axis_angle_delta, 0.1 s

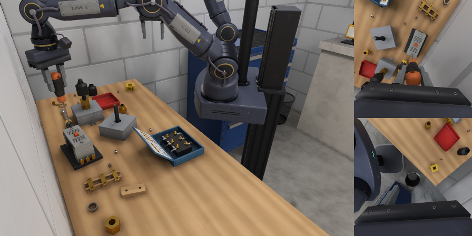R 401 -40 1144, 0 0 -100, 100 5 0, 76. L 569 477 1103, 0 0 -100, 37 93 0, 33. Base. Camera 51 1092 1425, 17 -83 -53, -98 -20 0

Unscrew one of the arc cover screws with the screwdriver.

right position: 0.0 0.0 0.0
left position: 0.0 -0.1 -1.0; rotation: 0.00 0.01 -1.00 14.1; gripper: 0.0
base: 0.0 0.0 0.0
